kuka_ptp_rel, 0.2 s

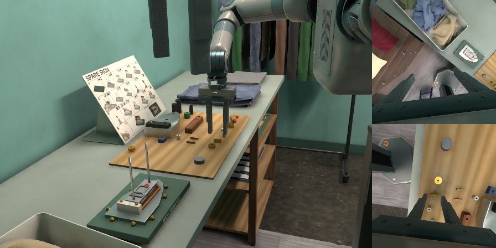R joints 83 55 -117 132 -116 69 7, 408 -270 55, 0 0 -100, 97 -25 0, 46. L joints 134 75 -104 110 -69 112 -112, 443 480 470, 0 0 -100, 50 -86 0, 128. Torso joints 782. Base. Camera 376 1002 565, 11 -93 -35, -99 -10 -4

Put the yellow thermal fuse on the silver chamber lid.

R: PTP_REL {A1 -1.62, A2 -0.44, A3 -0.24, A4 -1.24, A5 -1.49, A6 -0.88, A7 -0.01}
